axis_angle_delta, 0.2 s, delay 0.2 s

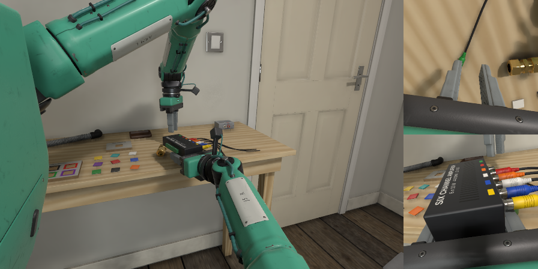R 420 445 47, -26 96 -7, 97 25 -1, 60. L 436 658 67, -1 -6 -100, -59 -81 6, 25. Camera 246 -203 324, 32 90 -31, 94 -33 0

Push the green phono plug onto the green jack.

right position: 0.0 0.0 0.1; rotation: 0.97 -0.17 0.16 0.2; gripper: 5.0
left position: -0.2 1.6 -1.4; rotation: 0.65 -0.13 -0.75 5.4
